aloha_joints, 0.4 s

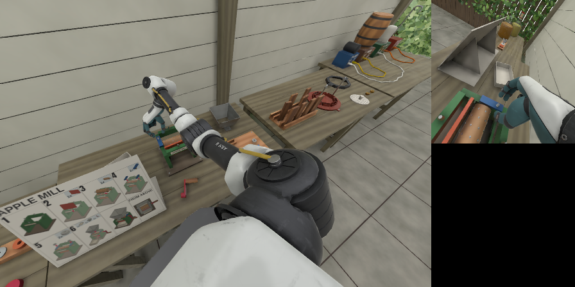R joints 54 15 51 49 -102 -64, 581 -262 949, -17 7 -98, 40 92 0, 32, tips 15 23 124, 24 70 125, 6 70 125, -10 40 66, -22 39 60. Torso joints 399. Base. Head -50 51. Camera 47 -62 1495, 39 -48 -79, -77 -64 1
[0.951, 0.269, 0.884, 0.847, -1.784, -1.110, 0.33, 0.015, 0.023, 0.124, 0.024, 0.070, 0.125, 0.006, 0.070, 0.125, -0.010, 0.040, 0.066, -0.022, 0.039, 0.060, 0.399, 0.000, 0.000, 0.000, -0.880, 0.895]

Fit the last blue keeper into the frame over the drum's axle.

[0.772, 0.457, 1.194, 1.071, -1.887, -1.073, 0.33, 0.015, 0.023, 0.124, 0.024, 0.071, 0.125, 0.006, 0.070, 0.125, -0.010, 0.040, 0.065, -0.021, 0.039, 0.060, 0.399, 0.000, 0.000, 0.000, -0.878, 0.894]
